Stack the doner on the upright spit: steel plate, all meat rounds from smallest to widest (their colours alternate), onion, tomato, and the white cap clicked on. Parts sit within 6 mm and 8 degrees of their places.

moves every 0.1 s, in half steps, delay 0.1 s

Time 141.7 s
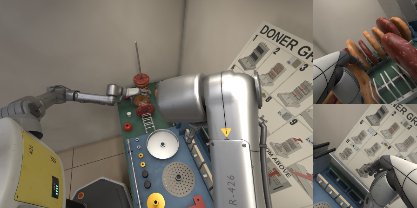C548 R532595309500600500589500546104t509490633i525612635m507613635r489613631e514581219 L466703440537592510411538475104t508521627i525393635m506379630r489384630e339657416

Lt496488503i500509502m500522505r500510501
L496498498t496487503i500507501m500523504r500509501
L499474497t496489501
L501442498t495490501i500502500m500523503
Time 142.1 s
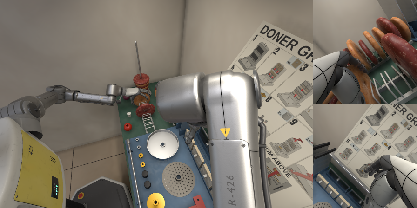C548 R532594309500600500589500546104t509490633i525612635m507613635r489613631e514581219 L466703440537592510411538475104t508516629i525405638m506380633r489395631e338657416

L501408498499500497500t495491501
L497390496495498497500t494491501
L493390496486494492500t494491501m501522502
L492398498478492486500t494491501m501522502
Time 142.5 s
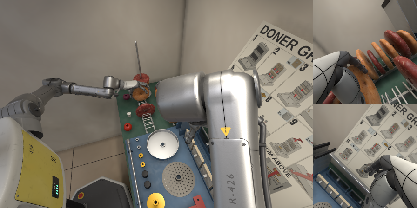C548 R532594309500600500589500546104t509490633i525612635m507613635r489613631e514581219 L466684440538592508412539473104t508516629i524406638m507381634r489397632e337646421

L491406500473490483500t494491501m500523502e481454510
L492408502471490482500t494491501e484460507
L492408502470490479500t494490501e482468504
L490408501470490479500t494490501
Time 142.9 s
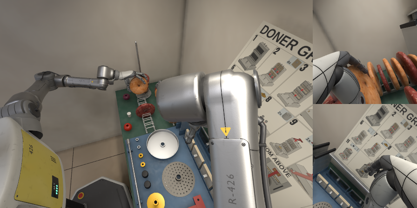C548 R532594309500600500589500546104t509490633i525612635m507613635r489613631e514581219 L465663440550586492420543458104t508516629i524406638m507382634r489397632e332636424

L492406502471490482500t494490501
L490406506471490482500t494490501
L492404507471488482500t494490501
L491404509471488482500t494490501
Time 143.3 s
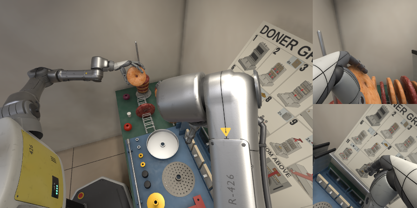C548 R532595309500600500589500546104t509490633i525612635m507613635r489613631e514581219 L464643441563575478430542442104t508516629i524406638m507382634r489397632e327629424

L491402511472490480500t494490501
L490402515472490480500t494490501
L490400518472490480500t494490501
L491398520471490482500t494490501
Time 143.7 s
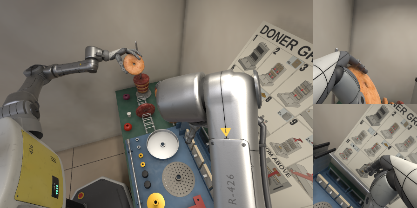C548 R532595309500600500589500546104t509490633i525612635m507613635r489613631e514581219 L462622444574559469441536428104t508516629i524406638m507382634r489397632e325625424

L493400526471488482500t494490501m501523502
L492406530471488482500t494490501
L494422536472490480500t494490501m501522502
L497438542470490479500t494490501
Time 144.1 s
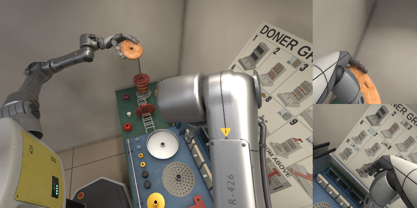C548 R532595309500600500589500546104t509490633i525612635m507613635r489613631e514581219 L462601451584541464452526416104t508516629i524406638m507382634r489397632e327622425

L501458548470488479500t494490501e530522508
L502474554471488482500t494490501e533530507
L504494559471488482500t494490501e537542504
L509510562471488482500t494490501
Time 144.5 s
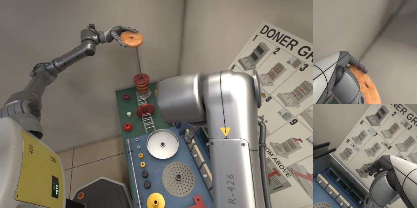C548 R532595309500600500589500546104t509490633i525612635m507613635r489613631e514581218 L462593462591520464461512409104t508516629i524406638m507381634r489397632e332626426

L509520558476490482500t494490501
L509524546482492488500t494490501
L504516525490494492500t494490501
Lt494491501
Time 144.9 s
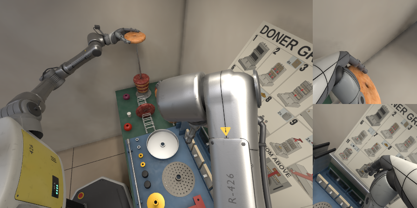C548 R532595309500600500589500546104t509490633i525612635m507613635r489613631e514581218 L465597475595504468468500405104t508516629i524406638m507381634r489397632e340635426

Lt494491501
Lt494490501
Lt494490501m500523502
Lt494490501
L499500497t494490501m500522502
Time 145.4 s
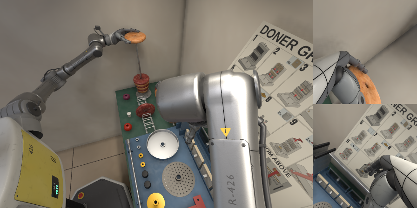C548 R532595309500600500589500546104t509490633i525612635m507613635r489613631e514581218 L465597475595503469469500405104t508516629i524406638m507381634r489397632e341637426

L498504499t494490501
L497510501t494490501
L496520498t494491501
L497528496t494491501
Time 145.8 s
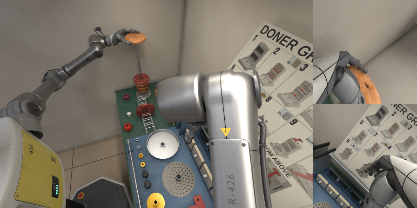C548 R532595309500600500589500546104t509490633i525612635m507613635r489613631e514581218 L465600476595503469469500405104t508516629i524406638m507381634r489397632e341638426

L499530497t494490501m500523502
L499544497t494490501
L498568495501500503500t494490501
L498588495500500504500t494490501m501522502
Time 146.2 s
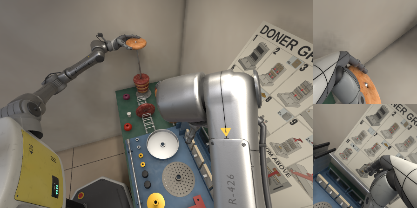C548 R532595309500600500589500546104t509490633i525612635m507613635r489613631e514581218 L465609476595504469469500405104t508516629i524406638m507381634r489397632e340643424

L499598497501500503500t494491501m501520502
L499604497503500504500t494491501m500522502
L498604495502500505500t494491501m500523502
L498604495t494491501
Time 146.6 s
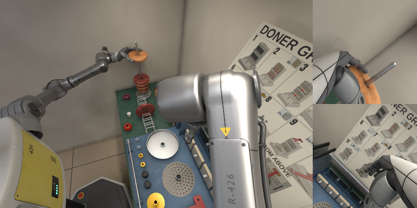C548 R532595309500600500589500546104t509490633i525612635m507613635r489613631e514581218 L465632476595507469469500405104t508516629i524406638m507381634r489397632e338651419

L499606497501500503500t494491501m500521502
L499602497502500505500t494491501
L498594495t494491501m500523502
L497580496501500503500t494491501
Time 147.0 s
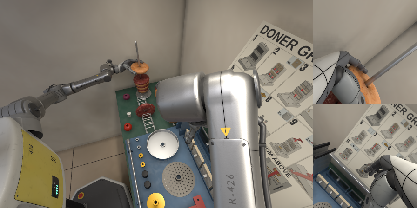C548 R532595309500600500589500546104t509490633i525612635m507613635r489613631e514581218 L465655476594510469469500405104t508516629i524406638m507381634r489397632e337656416

L499564497t494491501m501521502
L499542497t497495501m500510502
L499520497t500499500m500499500
L497508496t500501500i500499500r500499500
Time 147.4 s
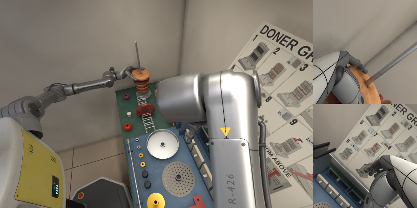C548 R532595309500600500589500546104t509490633i525612635m507613635r489613631e514581218 L465668476594510469469500405104t508516629i524406638m507380634r489397632e337655417

L499502497t500501499m500500499
L499504497t500501499i500498500m500500499r500498500
L500506496t500502499i500498501
L498504495t499505499i500494500m500497497r501494500
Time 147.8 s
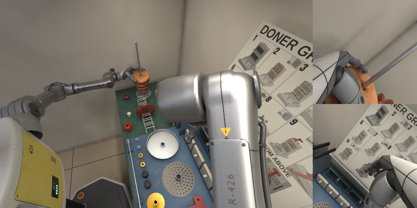C548 R532595309500600500589500546104t509490633i525612635m507613635r489613631e514581218 L465670476594510469469500405104t508517628i525405638m507377633r488396632e337654417

Lt499509497i500482494m500494493r501486497
L499498497t499512495i500475489m500492491r501480493
Lt499513491i500474487m500490489r500472484
Lt499513489i500480487m500491491r500472479
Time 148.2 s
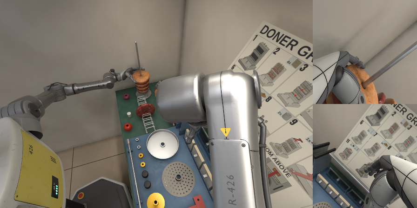C548 R532595309500600500589500546104t509490633i525612635m507613635r489613631e514581218 L465671475594510469469500405104t507528625i525384632m507371625r489380628e337654417

Li500485490m500495496r500478481
L487492499t500503497i500491493r500495495
L466488504i500497498
L448470494t500495503i500504504m500504503r500509507
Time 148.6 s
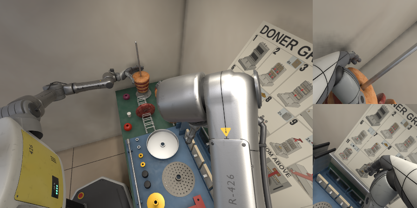C548 R532595309500600500589500546104t509490633i525612635m507613635r489613631e514581218 L463670476594510469469500405104t506538616i525366619m507364619r489357610e337653418

L441448474t500493506i500509507m500507505r500509508
L449430451501504498500t501489509i500511509m500510508r500511509
L463420434504506497500t501488508i500512508m500511508r500511509e453526460
L478416424504506497500t501488506i500511508m500511508r500512508
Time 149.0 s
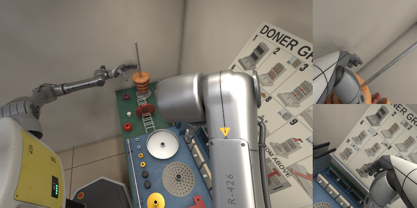C548 R532594309500600500589500546104t509490633i525612635m507613635r489613631e514581218 L451659470594511468468500405104t507529623i525375627m507372625r489369620e324652413

L483418420504506497500i500511506m500511507r500511508
L488428411504506502500t501495502i500512504m500511506r500511507
L488440402501504507500t500497501i500513503m500512504r500511505
L494478408498498515500t500496501i500509500m500512502r500512503
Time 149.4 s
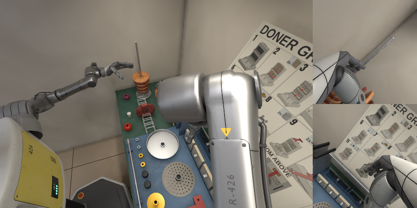C548 R532595309500600500589500546104t509490633i525612635m507613635r489613631e514581219 L448643453593513466465502406104t508518629i524393636m507386634r489382629e319661403

L506530423496492523500t501493504i501504499m500511501r500512501
L517570445493486528500t501492504i501502498m500510500r500510500
L521592466492484527500t501490504i500503499m500510500r500510500
L523592471493482528500t502489502i500507499m500511500r500510500e544552465
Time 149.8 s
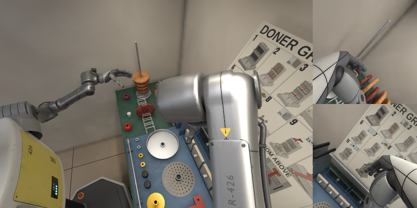C548 R532594309500600500589500546104t509490633i525612635m507613635r489613631e514581219 L449652439592529473474492404095t509511632i525400636m507399636r489397631e322674394

L521584466497478530500t502490501i500510500m500511500r499511500e552550465
L518572455500476530500t501492500i500511500m500511500r499511500e558552461
L518560446502476529500t501492500i500511500m500511500r500511500e562550461
L519548442505474528500t501491500i500511500m500511500r500511500e566544463
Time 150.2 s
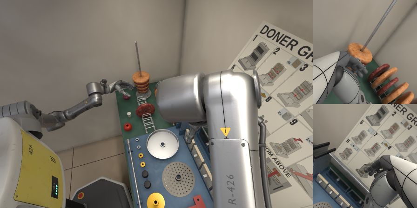C548 R532595309500600500589500546104t509490633i525612635m507613635r489613631e514581219 L453671432587547487493487401071t510499634i525411636m507413636r488410631e332685385

L518538439506474526500t502490500i500511500m500507500r500511500
L516530434506474526500t502490500i500505500m500505500r500505500
L514524430508474527500t502490500i500505500m500504500r500505500
L512518436510478524500t502490500r500503500
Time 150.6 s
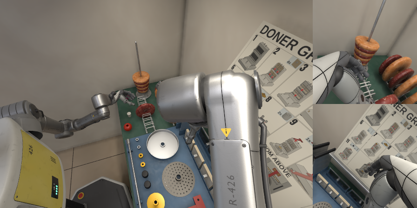C548 R532595309500600500589500546104t509490633i525612635m507613635r489613631e514581219 L456680419577564507515492401049t512487634i525422636m507422636r489421631e347694376

L510512444507482520500t502489500e563514478
L507506463504488514500t500496499i500503499m500502499e545508488
L502502483502494505500t501485497i499509497m500505498e523502496
Lt500499500i500499500m500499500
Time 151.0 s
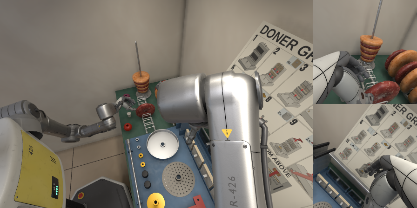C548 R533595309500600500589500546104t509490633i525612635m507613635r489613631e514581219 L457683410567572520528500404035t514477634i525426635m507426635r489424631e359698370

Li500499501m500499501
Lt500494499i500501500m500501500
Lt500500501i500498500m500499500
hold
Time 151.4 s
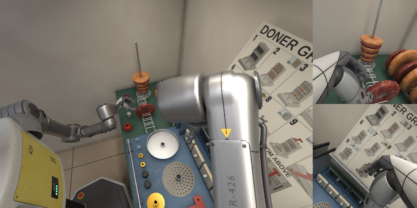C548 R532595309500600500589500546104t509490633i525612635m507613635r489613631e514581219 L457683410567572520528500404027t515471633i524429635m507427635r489424631e360698370

L509508505
L522524510
L531532510
L531532510
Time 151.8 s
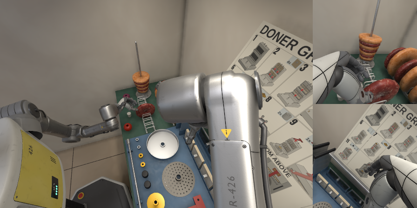C548 R532595309500600500589500546104t509490633i525612635m507613635r489613631e514581219 L460687411566572520528500404033t515474635i525425635m507425635r489424631e361698370

L527528508
L526528507
L518520505e508498507
L506508501
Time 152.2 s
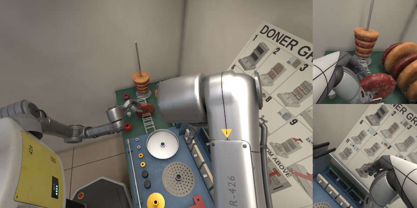C548 R532595309500600500589500546104t509490633i525612635m507613635r489613631e514581219 L467693413566572520528500404033t515474635i525425635m507425635r489424631e364699369

L500500500500502500500
L498498499t500498499i500499500
Lt501495499i500502500m500503500r500503500
Lt501494500i500504500m500504500r500505500
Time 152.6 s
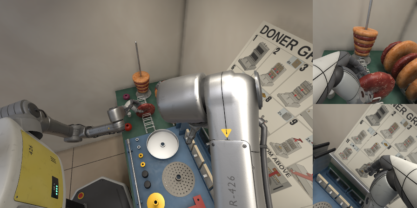C548 R532595309500600500589500546104t509490633i525612635m507613635r489613631e514581219 L467694413567572519528500404032t515473634i525424635m507425635r489424631e364698370

Lt501496500m500505500
Lt500497500i500504500m500505500r500505500
Lt500497500i500504500m500505500r500504500
Li500504500m500505500r500505500
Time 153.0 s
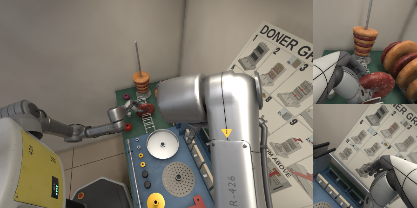C548 R532595309500600500589500546104t509490633i525612635m507613635r489613631e514581219 L467694413567572519528500404021t516468634i525429635m507431635r489430631e363698370

Lt500497500i500504500m500505500r500505500
Lt500501500i500504500m500499500r500505500
Li500504500m500499500r500505500
Li500504500r500499500
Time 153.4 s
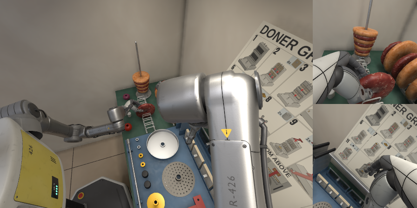C548 R532595309500600500589500546104t509490633i525612635m507613635r489613631e514581219 L467694413567572519528500404018t515468634i525434635m507433635r489435632e363698370

Lt501490498i500503499m500503499r500502499
Lt503474491i498511496m499508497r500504499
Lt505461483i497518492m499512495r500505498
Lt505460481i497522490m499512495r500506498
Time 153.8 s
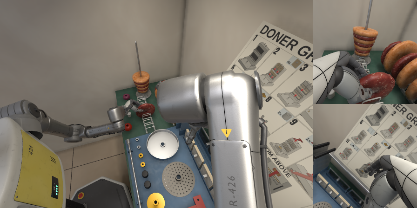C548 R532595309500600500589500546104t509490633i525612635m507613635r489613631e514581219 L467694413567572519528500404014t516465634i525435635m506435635r488435632e363698370

Lt505462482r500507497
Lt504462482i497522490m500512495
Lt504462481
Lt504462481
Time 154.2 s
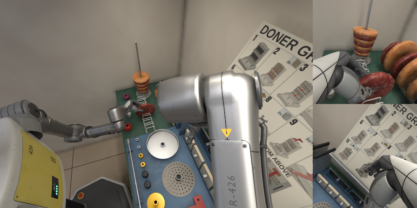C548 R532595309500600500589500546104t509490633i525612635m507613635r489613631e514581219 L467694413567572519528500404012t516464634i522435635m506435635r488436631e363698370

Lt504462481r501506498
L492478498t504462481i501522490
L487448495t504462481
L482418495t503462481e533492518
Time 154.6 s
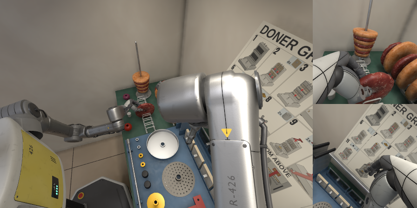C548 R533595309500600500589500546104t509490633i525612635m507613635r489613631e514581218 L467691413566572519527500404012t516464634i519435635m506435635r489436631e364698370

L477394492t503462481e545488530
L479390497505498498500t503462481i502523490e549482539
L486398508517498502500t503462481e547476547
L496410520527500506500t503462482r500503499e536472554
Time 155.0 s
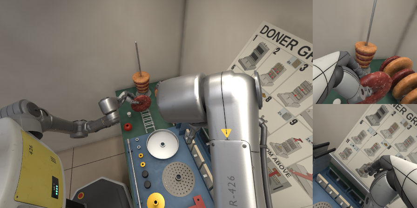C548 R532594309500600500589500546104t509490633i525612635m507613635r489613631e514581219 L463670413566571522528503404012t516464634i517436634m506436634r489439630e371696375

L501422528536500506500t502462481i504524489e521468557
L501430530538498505500t502462481e508468555
L500430530538498505500t502462481i501523490e504466555
L501430528538498505500t502460481i493515494r500506498e504464555
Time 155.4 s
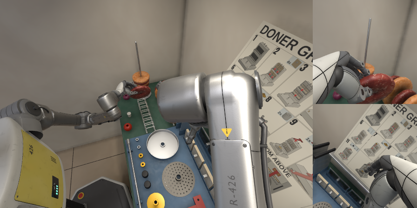C548 R532595309500600500589500546104t509490633i525612635m507613635r489613631e514581218 L463654419563567540528529408012t516466634i531439634m507436635r489435631e376689387

L503430527540498506500t502460480m499510495e502462554
L503426527540500506500t502461481i500523490e501460551
L502424526538500505500t502462481i498522490e500458550
L503422524538498505500t502462481e501454551
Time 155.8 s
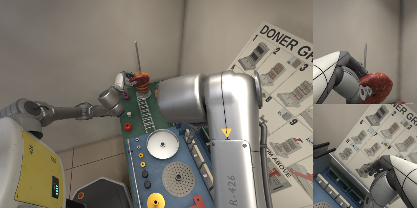C548 R532595309500600500589500546104t509490633i525612635m507613635r489613631e514581218 L464638427559555559526556421012t516465634i527436635m507436635r489437631e377681399

L504418523538498505500t502462481i495519491r499506498e500452550
L504414523539498503500t502462482i496520491e501448548
L503410520539498503500t502462482i496521491e499446547
L504406518538498505500t502462482e502442547
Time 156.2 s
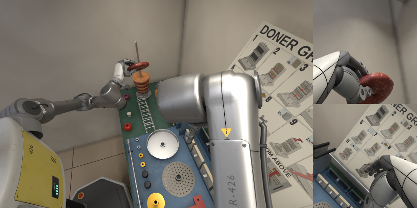C548 R532595309500600500589500546104t509490633i525612635m507613635r489613631e514581218 L465620433556539573525577441013t516464634i526435635m507436635r488437631e377670410

L505400516538496505500t502462482e503438545
L505406521538496505500t501462481i497522490e495438543
L502418529539496508500t501462482e478440540
L498436540538496510500t501462482e461442538
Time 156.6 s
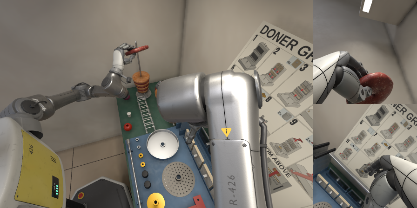C548 R532595309500600500589500546104t509490633i525612635m507613635r489613631e514581218 L466599438552519583522591465013t516464634i526435635m507436635r488437631e377657419

L496454553536496513500t501462482i495520491e448444533
L494480565534494517500t501462482r501506498e437448527
L490500577533494518500t501462482i495521491e432450520
L490516577528494520500t501462482i497522490e438458514
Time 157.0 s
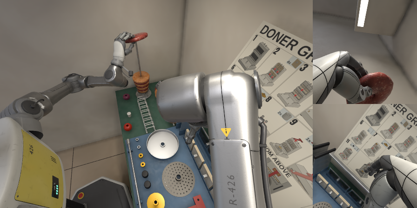C548 R532595309500600500589500546104t509490633i525612635m507613635r489613631e514581218 L466591451547502588512599492013t516464634i524435635m507436635r488438631e367645427

L490524568522494519500t501462482i498523490e454468509
L494520544514496512500t501462482
L496508516t501462482
L498498499502500501500t501462482i496521490r500506498
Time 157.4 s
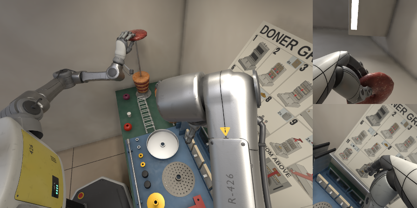C548 R532595309500600500589500546104t509490633i525612635m507613635r489613631e514581218 L464596464544495590501600505012t516464634i526435635m507436635r489437632e356637429

Lt501462482i495521491
Lt501462482
Lt501462482i497522490
Lt501463482
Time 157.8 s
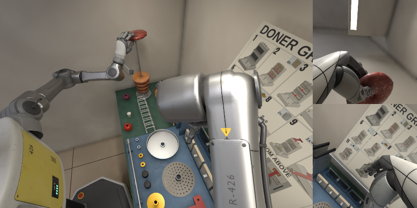C548 R532595309500600500589500546104t509490633i525612635m507613635r489613631e514581218 L464596464544495590500600505013t516464634i524435635m507436635r489438631e355637429

L498494495t501463482i497523490r500506498
Lt501462482i494520491r500508497
Lt501462482
Lt501462482i496521490
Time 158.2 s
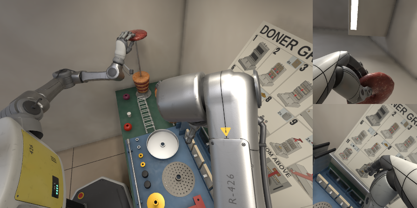C548 R532595309500600500589500546104t509490633i525612635m507613635r489613631e514581218 L464595464544495590500600505013t516465634i525435635m507436635r489438632e355637429

Lt501462482
L497498496t501462482i497522490
L496506498t500463482i499524489
L494514499500500500500t500463482
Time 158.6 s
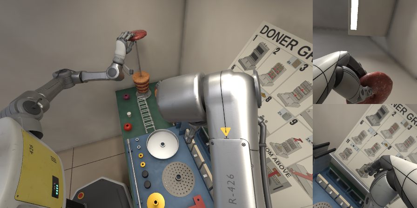C548 R532595309500600500589500546104t509490633i525612635m507613635r489613631e514581218 L464596464544495590500600505013t516464634i522435635m506437634r488439631e355637429

L493518501499500502500t500462482
L493518501t500462482m500509496
L496520500t500462482
L499524497500500500500t500463482i501525489
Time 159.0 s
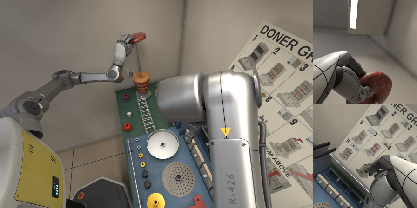C548 R532594309500600500589500546104t509490633i525612635m507613635r489613631e514581218 L463601465544496590499600505012t516464633i520435635m506437634r488440631e354639428

L499526497t499463482
L497530496t499463482r500504498e499508497
L497546496t499462482i500524489
L497564496t499463482
